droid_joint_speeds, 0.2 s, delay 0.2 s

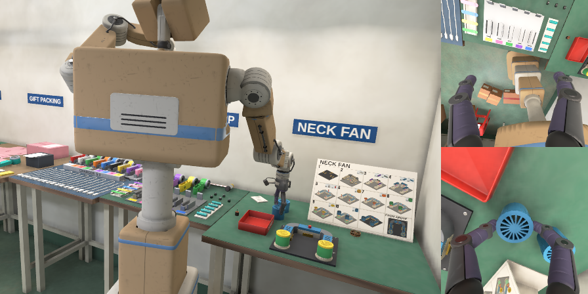R joints 35 10 14 44 1 -81 -34, 458 -418 47, 0 0 -100, 96 26 0, 52, tips 0 -34 146, 0 34 147. L joints 132 6 -112 85 -77 42 -103, 392 117 458, 0 0 -100, 0 -100 0, 126, tips 0 75 146, 0 -74 147. Torso joints 661. Base. Camera -875 -324 558, 97 14 -18, 16 -99 7

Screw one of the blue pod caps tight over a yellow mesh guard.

[-0.38, -0.01, 0.18, 0.94, -0.06, -0.58, -0.09, 0.71, 0.000, 0.000, 0.000, 0.000, 0.000, 0.000, 0.00, 0.00, 0.00, 0.01, 0.00, 0.00, 0.01, 0.00, 0.000, 0.000, 0.000, 0.000, 0.000, 0.000, 0.000, 0.000, 0.000, 0.00]
